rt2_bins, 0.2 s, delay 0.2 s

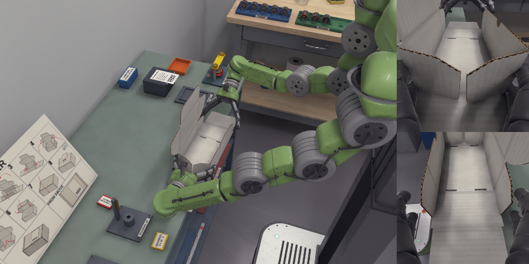R 507 -169 904, 5 84 -54, 100 -6 0, 126, tips 19 -81 143, 18 80 143, -18 80 143, -18 -80 143. L 528 72 880, -5 -96 -29, -100 6 0, 126, tips 18 73 146, 18 -73 145, -18 -74 146, -18 74 146. Base. Camera 252 901 1921, 22 -68 -70, -95 -33 2

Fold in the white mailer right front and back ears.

0 128 128 126 123 128 128 1 128 133 128 128 125 128 128 125 128 128 131 128 128 128 128 128 128 128 21 128 128 128 128 128 128 128 128 128 128 128 128 128 128 128
